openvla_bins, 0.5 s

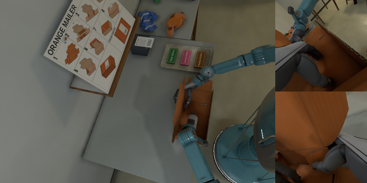R 249 71 1133, -15 99 5, -95 -16 27, 27, tips 15 25 125, 21 68 126, 4 67 125. L 293 186 1095, 18 40 90, -25 90 -35, 69, tips 15 -5 124, 21 -89 126, 4 -90 125. Base. Camera 1906, -18 -41 -89

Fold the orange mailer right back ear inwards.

131 111 136 128 128 128 183 128 116 127 128 135 128 128 137 128 128 128 128 128 128 128 194 128 129 129 128 128 128 128 128 128 128 128 128
